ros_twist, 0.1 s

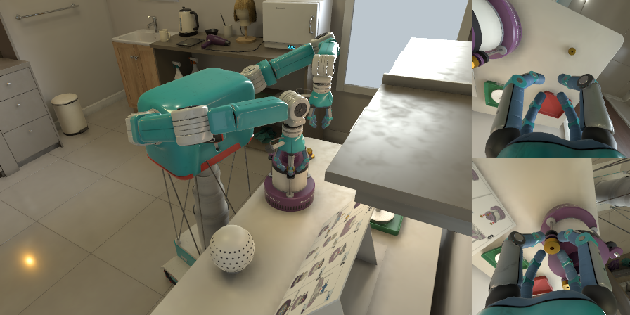R 468 -25 175, -1 1 -100, -57 82 1, 31, tips 0 -22 123, 22 0 123, 0 23 123, -23 0 123. L 404 237 203, 1 0 -100, -97 23 -1, 32, tips 0 23 123, 23 0 123, 0 -23 123, -23 0 123. Base. Camera 961 -734 783, -60 58 -55, 72 69 -6

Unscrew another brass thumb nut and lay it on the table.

right_twist: {linear: {x: 0.011, y: 0.004, z: -0.003}, angular: {x: -0.02, y: -0.03, z: -1.85}}
right_gripper: {position: 0.031}
right_thumb: {thumb_x: 0.000, thumb_y: 0.000, thumb_z: 0.000}
right_index: {index_x: 0.000, index_y: 0.000, index_z: 0.000}
right_middle: {middle_x: 0.000, middle_y: 0.000, middle_z: 0.000}
right_ring: {ring_x: 0.000, ring_y: 0.000, ring_z: 0.000}
left_twist: {linear: {x: 0.000, y: 0.000, z: 0.000}, angular: {x: 0.00, y: 0.00, z: 0.00}}
left_gripper: {position: 0.031}
left_thumb: {thumb_x: 0.000, thumb_y: 0.000, thumb_z: 0.000}
left_index: {index_x: 0.000, index_y: 0.000, index_z: 0.000}
left_middle: {middle_x: 0.000, middle_y: 0.000, middle_z: 0.000}
left_ring: {ring_x: 0.000, ring_y: 0.000, ring_z: 0.000}
cmd_vel: {linear: {x: 0.000, y: 0.000}, angular: {z: 0.00}}
